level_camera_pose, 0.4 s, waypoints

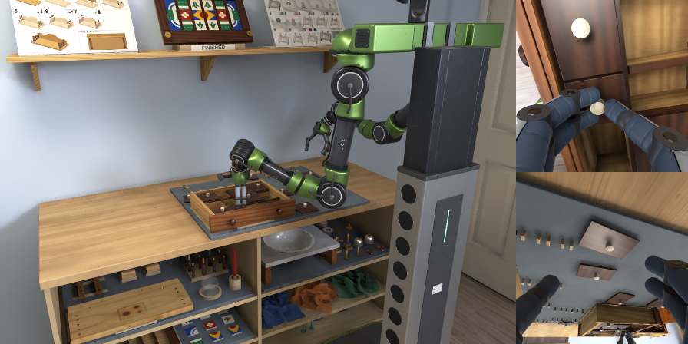R 289 588 2062, -31 87 -39, 78 0 -62, 83, tips 0 -51 146, 12 49 147, -12 50 146. L -79 636 1492, -2 100 -1, -20 1 98, 3, tips 0 10 146, 12 -11 147, -12 -10 147. Base. Camera 723, 0 32 95, 100 1 0
R572647766469587461578500438083t500500500i500500500m500500500 L480659623498600499480501598003t500500500i500500500m500500500 B500500500

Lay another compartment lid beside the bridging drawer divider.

R573647766468587461578500437084m500501501 L480659623498600499480501598014t500506500i500493500m500493500
